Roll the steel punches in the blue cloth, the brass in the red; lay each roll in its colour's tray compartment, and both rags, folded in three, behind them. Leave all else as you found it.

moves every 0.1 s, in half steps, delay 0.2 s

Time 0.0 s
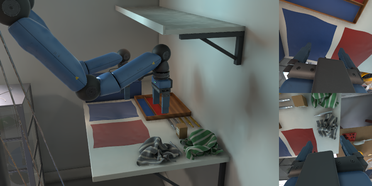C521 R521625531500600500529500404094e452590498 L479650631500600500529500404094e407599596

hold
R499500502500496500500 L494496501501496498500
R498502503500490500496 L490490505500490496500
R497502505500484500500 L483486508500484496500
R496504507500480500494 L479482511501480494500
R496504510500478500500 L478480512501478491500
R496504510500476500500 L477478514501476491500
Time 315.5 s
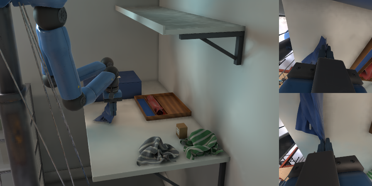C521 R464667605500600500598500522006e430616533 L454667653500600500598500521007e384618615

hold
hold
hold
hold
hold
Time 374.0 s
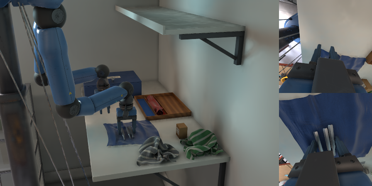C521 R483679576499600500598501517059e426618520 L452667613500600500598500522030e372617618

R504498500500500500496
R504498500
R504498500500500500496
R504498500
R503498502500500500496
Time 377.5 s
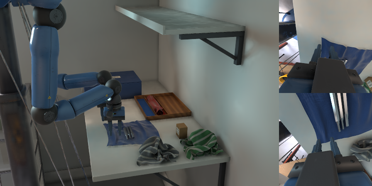C521 R470668553500600500600500504031e407617504 L456671599500600500598500522030e379618620

R513504520500496500506
R527508543500492500511
R538510559500490500500
R545512568500488500517
R544512570500486500500
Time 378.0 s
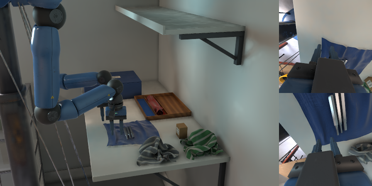C521 R474670559500600500600500508031e415618509 L456671599500600500598500522030e379618620

R540512565500488500505
R530514550500492500500
R519516533500494500500
R509520515
R502522504
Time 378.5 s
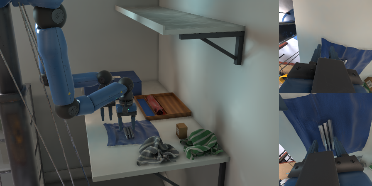C521 R485674576500600499598501518053e427618521 L456671599500600500598500522030e379618620

R500520500
R500516500503500499490
R500508500
R500502500500498500482
hold
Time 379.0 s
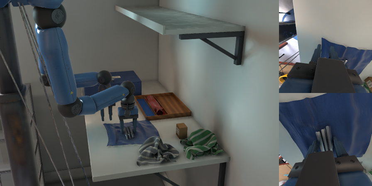C521 R485679577500600500598500519053e428618521 L456671599500600500598500522030e379618620

hold
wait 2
R500498500
R500496500
R500494500
R500492500
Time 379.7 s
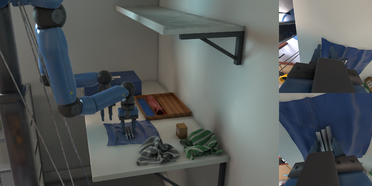C521 R485679577500600500598500520043e428618521 L456671599500600500598500522030e379618620

R496492502
R491496504
R488498504
R487498506
R487496506
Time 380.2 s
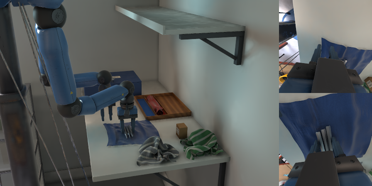C521 R483678578500600500598500519043e427618521 L456671599500600500598500522030e379618620

R490498505
R493500503
R497502501
R500502500500502500500
R500502500500502500510
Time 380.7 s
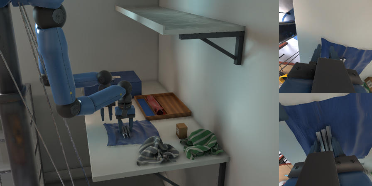C521 R481679578500600500598500519043e426618520 L456671599500600500598500522030e379618620

R500500500500504500507
R500500500500504500500
R500498500500504500500
R500498500500504500500
R500494500500506500500
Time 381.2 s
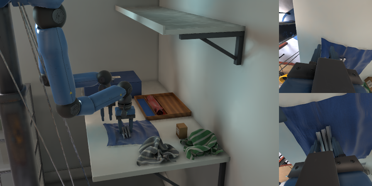C521 R481679579500600500599500516050e426618520 L456671599500600500598500522030e379618620

R500490500500506500500
R500484500500506500500
R498480499500506500500
R498480499500506500500
R499484497500506500496
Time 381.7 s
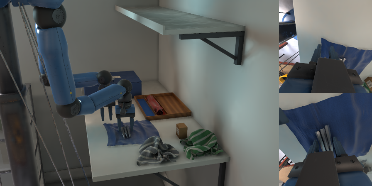C521 R481675578500600500599500510050e426618520 L456671599500600500598500522030e379618620

R495488490
R488492481500504500493
R480494464500506500500
R471494449500506500496
R461494438500504500500
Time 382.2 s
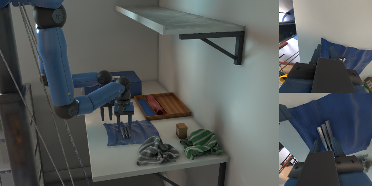C521 R478672573499600500600501505039e423618517 L456671599501600500598499521030e378618620

R460496432500504500496
R461498433500504500500
R464498440500504500496
R472498450
R478498463498502499500
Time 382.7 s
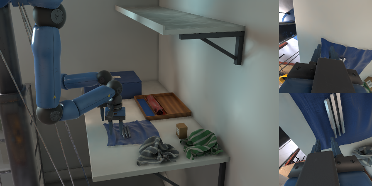C521 R468671555499600500600501501031e409617504 L456671599500600500598500522030e379618620

R488498481
hold
hold
R498508499 L501506498500498500500
R496514500501502498500 L499514497501494498500
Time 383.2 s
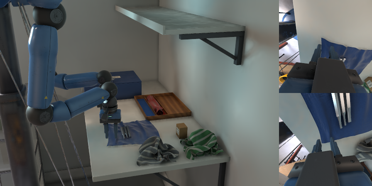C521 R466671552500600500600500500031e404616501 L456671599500600500598500522030e379618620

R494518499501504498500 L498520496501492498500
R492520497501504498500 L498520496499492497500
R492522497499504497500 L499520497499492497500
R496520500 L499520497501494498500
R498516499 L499516497501496498500
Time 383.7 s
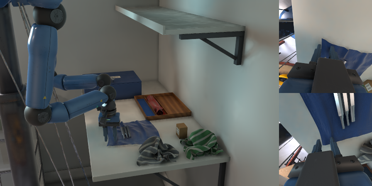C521 R464676551502600500600498497031e403615499 L455676598502600500596498529030e378617621

R500514500 L501514498
R500512500 L500512500
R500508500 L500508500
R500506500
hold
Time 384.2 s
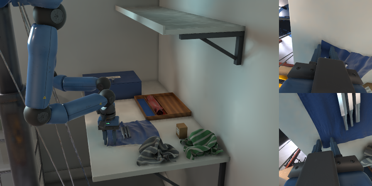C521 R464679551502600500600498497031e403615499 L455679597503600500595497530030e378617621

R500506500502500501500
hold
L500506500
R500506500500500500495 L500506500500500500495
R503506499 L502506501
R506506501501500503490 L505506503500500500490
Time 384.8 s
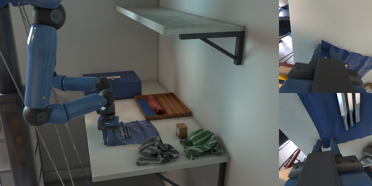C521 R464679551503600500600497497031e403615498 L455679597502600501595498530030e378617621

R509506501 L508506503
R507506500500500500493 L508506503500500500494
R507506500 L508506503
R506506499500500500496 L508506503500502500495
R508506498 L507506504
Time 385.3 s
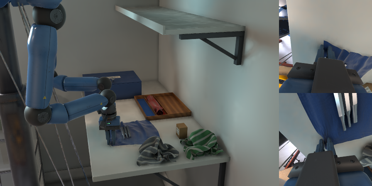C521 R466679551503600500600497497014e403615500 L457679598502600500595498530014e379618620

R508506498501500503497 L507506504500500500497
R508506498 L508506503
R507506500500500500495 L508506503500500500495
hold
hold
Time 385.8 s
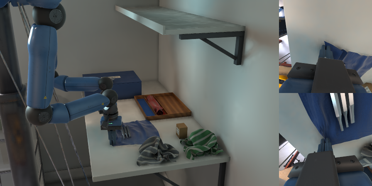C521 R467679551502600500600498497002e404616501 L458679598502600500595498530000e380618620

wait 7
L496506500
L489506498
L482506498500502500500
L477506495499504502500
L475506494
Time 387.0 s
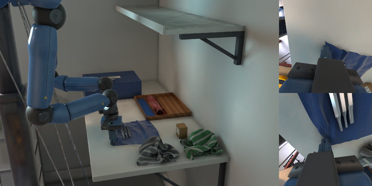C521 R468679551503600500600497497002e404616501 L457679598503600501596497529000e379618621

L479506496499502502500
L482506498499502502500
L487504499501502503500
L491498499
L497492501499500502511
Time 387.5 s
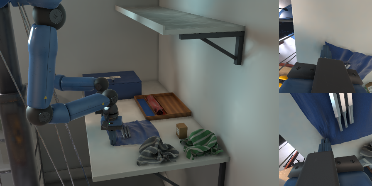C521 R468679551503600500600497497002e404616501 L452679597502600500596498527000e375617622

L503490499
L504492500500500500522
L506492501
L509494501500500500526
L507496500
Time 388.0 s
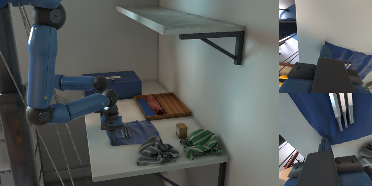C521 R468679551503600500600497497002e404616501 L452677597502600500596498527014e375617622

L504498500
L503498502
hold
hold
hold
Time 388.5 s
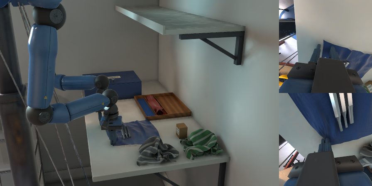C521 R468679551503600500600497497002e404616501 L453676597502600500596498527033e376617621

L504506498500496500500
L506512499500494500500
L504512500
L503512499
L503510499
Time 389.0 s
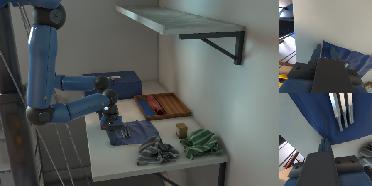C521 R468679551503600500600497497002e404616501 L454679597502600500596498530033e377617621

L502508501
hold
hold
L503506502499498502494
L506506501499498502489
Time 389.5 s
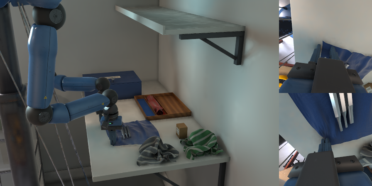C521 R468679551503600500600497497002e404616501 L454679597502600500596498530033e377617621

L508506503
L505506503501502503490
L505506503
L505506503500500500497
L508506503
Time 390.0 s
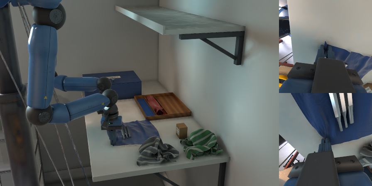C521 R468679551503600500600497497002e404616501 L456679597501600500596499530013e379618620

L508506503499500502497
L508506503
L505506503500500500495
L503506502
hold
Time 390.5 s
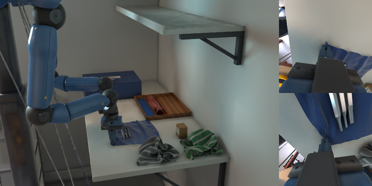C521 R468679551503600500600497497002e404616501 L458679598502600500595498530002e380618620

L502506501
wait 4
R503500499501496503500 L502500501499502502500
R504494498501492503500 L504494500499504502500
R507488497499488502500 L507486500500506500500
R506482499499486502500 L506480499500506500500
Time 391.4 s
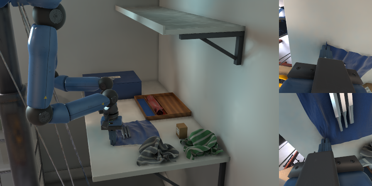C521 R468679551502600501600498499002e404616501 L458679598501600500596499529002e381618620

R510478499499486502500 L507478500502506501500
R513474501500488500500 L511478502501506503500
R518474502499488502500 L515476502499506502500
R521476501498490503500 L520476503499506502500
R526478504500492504500 L524478503
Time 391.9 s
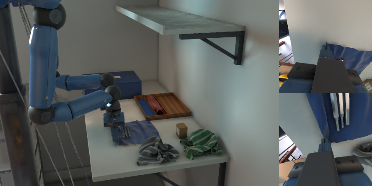C521 R471673551501600500599499511002e406617504 L461674598500600500597500523002e384618619

R526482504 L526482504500500504500
R527486505500496504500 L526486504500500504500
R528490504499496506500 L526490504500500504500
R530494505497496508500 L527496505499500506500
R529500506497496508500 L527500505497500508500
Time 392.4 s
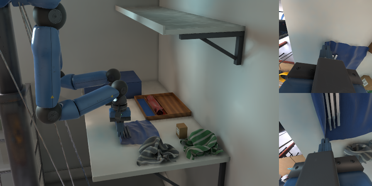C521 R478668552496600499598504517002e414618510 L468668599497600499598503522002e392618617

R527504505497496508500 L526504504499500509500
R526506504497498508500 L524506503499500509500
R521510504499498509500 L521508504497500508500
R520512503499498509500 L520510503497500508500
R517512503499498506500 L517512503499500509500
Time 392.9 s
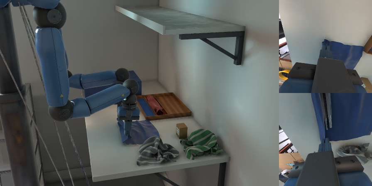C521 R485669553489599497597511520002e423618516 L474669601490599498597510522002e403617615

R515512502499498506500 L515512502499500509500
R512514500499500506500 L513512501497500508500
R512514500499500506500 L511512502499500506500
R509512501499500506500 L509510501500500504500
R506508501500500504500 L507510500498500503500
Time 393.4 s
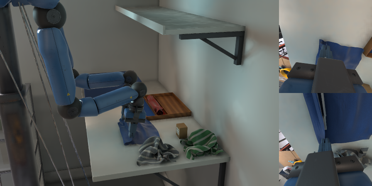C521 R490673554482598496596519521002e430618519 L479673601482598496596519521002e411616614

R503504499 L504506500499500502500
hold
hold
hold
hold
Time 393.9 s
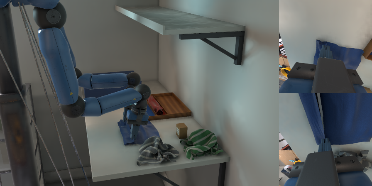C521 R491674554480598496596521521002e431617520 L480674601480598495596521521002e412615614

R503502502 L503502499
R505504503500500500510 L506502499500498500510
R506504501500500500506 L507502500500496500506
R506502501500500500509 L507502500502496501509
R506500501 L506500499502496501500
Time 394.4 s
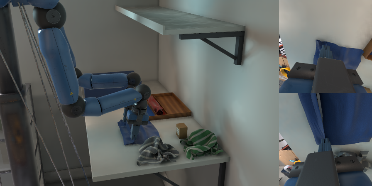C521 R491675554480598496596521521003e432617520 L481675601480598495595521523006e413615614

R506498501500502500505 L506500499500496500505
R504500500 L506500499500496500500
R503500502 L506498499500496500500
R503494502 L503494499501494498500
R502488501499502497500 L501490498502494497500
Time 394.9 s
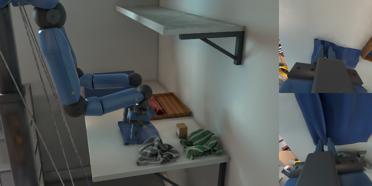C521 R493675555480598496596521520017e434617521 L483675601480598495594521526017e415614614

R502480501501502494500 L501482498502496497500
R503474502501500494505 L504474498503496495505
R506472501500500493500 L508472498503494492500
R510476504501502491508 L510474499503494492508
R520484506503502492500 L520484503503496492500
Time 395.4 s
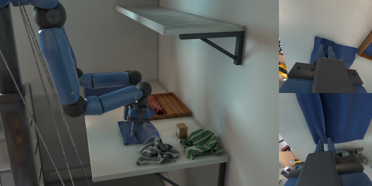C521 R494670555483599496597517519017e433617521 L484670601484599496594517531017e414615614

R535492508503500492500 L533492504503496492503
R552496511502500489500 L549496509504496490500
R564498514502502489505 L559498511502496489500
R570498516502502489500 L564498512502496489500
R569498515502500489503 L563498513502496489505
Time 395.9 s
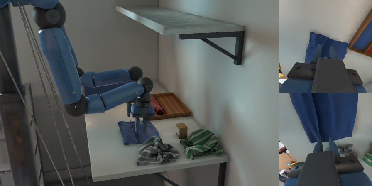C521 R503667557492600498598508518030e438616523 L492667602492600498593508535028e419613614

R558498513501500491500 L552498511503496492500
R543498510501500494500 L540498508501498494500
R523498505 L522498502500500496500
R506498501
L498498499
